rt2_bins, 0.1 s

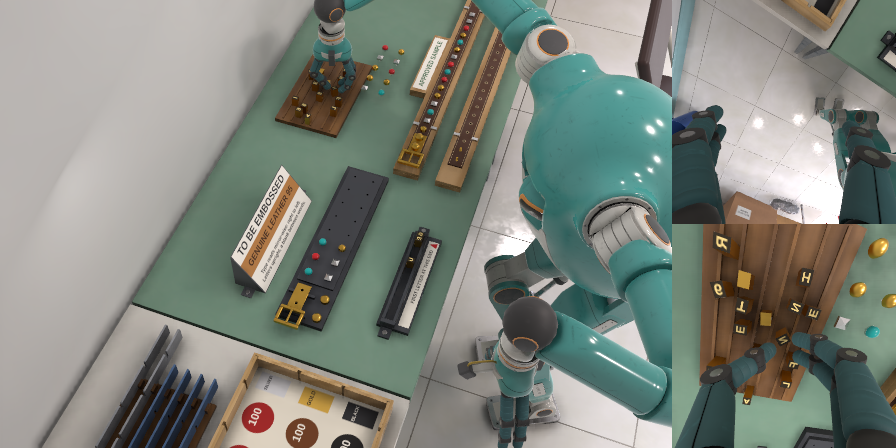R 512 -440 54, -4 -1 -100, -99 12 4, 17, tips 0 -17 145, 12 17 146, -12 17 147. L 330 480 234, 0 0 -100, 0 -100 0, 126, tips 0 75 145, 12 -74 147, -12 -74 147. Base. Camera 634 978 1394, -5 -60 -80, -100 9 0

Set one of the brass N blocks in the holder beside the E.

0 128 128 124 128 128 128 220 128 128 128 128 128 128 128 128 128 128 128 128 128 128 128 0 128 128 128 128 128 128 128 128 128 128 128 128
